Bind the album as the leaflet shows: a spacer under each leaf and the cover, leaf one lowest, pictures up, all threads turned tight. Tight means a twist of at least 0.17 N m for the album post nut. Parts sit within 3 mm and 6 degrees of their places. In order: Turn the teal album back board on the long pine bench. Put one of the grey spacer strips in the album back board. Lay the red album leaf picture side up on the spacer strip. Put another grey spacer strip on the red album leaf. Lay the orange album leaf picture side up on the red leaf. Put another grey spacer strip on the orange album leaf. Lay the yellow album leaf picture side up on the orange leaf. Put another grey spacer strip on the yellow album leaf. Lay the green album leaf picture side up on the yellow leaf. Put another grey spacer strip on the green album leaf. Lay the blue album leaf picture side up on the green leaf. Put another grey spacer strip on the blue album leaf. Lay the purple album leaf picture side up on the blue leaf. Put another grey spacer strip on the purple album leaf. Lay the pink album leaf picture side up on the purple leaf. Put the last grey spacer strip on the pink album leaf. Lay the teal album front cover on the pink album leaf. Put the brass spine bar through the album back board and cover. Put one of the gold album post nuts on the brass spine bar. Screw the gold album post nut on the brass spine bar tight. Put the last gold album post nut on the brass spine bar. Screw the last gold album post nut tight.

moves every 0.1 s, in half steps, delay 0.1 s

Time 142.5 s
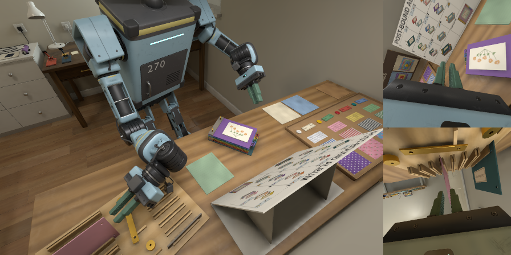C543 R444626293431536437567500426016e434631382 L563606394524554420449578537011e573609504

R481508484
R492504494500500500484
hold
R500500500
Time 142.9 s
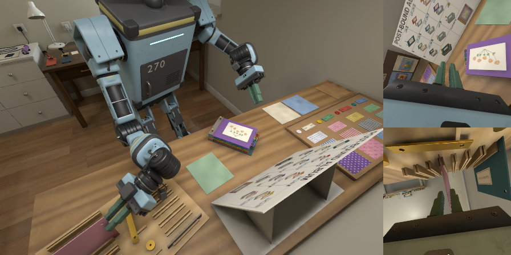C543 R441628290431536437567500426004e433631381 L563606394524554420449578537011e573609504

hold
R500494500
R500474502
R507450511500496502500
